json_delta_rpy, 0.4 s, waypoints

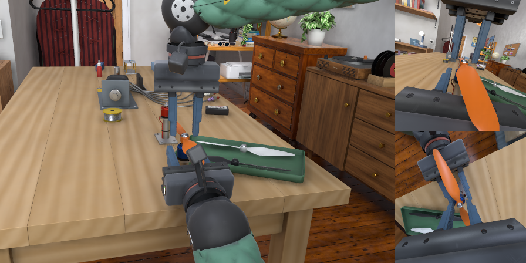R 929 85 121, 0 0 -100, 35 94 0, 29. L 928 86 75, 97 -17 17, -17 -98 0, 40. Camera 349 353 341, 84 -43 -33, -44 -90 4

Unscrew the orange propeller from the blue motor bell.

{"right": {"position": {"x": 0.4, "y": -1.2, "z": -11.2}, "rotation": {"roll": 0.0, "pitch": -0.1, "yaw": 0.0}}, "left": {"position": {"x": 0.1, "y": -0.3, "z": -0.3}, "rotation": {"roll": 0.4, "pitch": -0.1, "yaw": -0.4}, "grip": 0.00}}
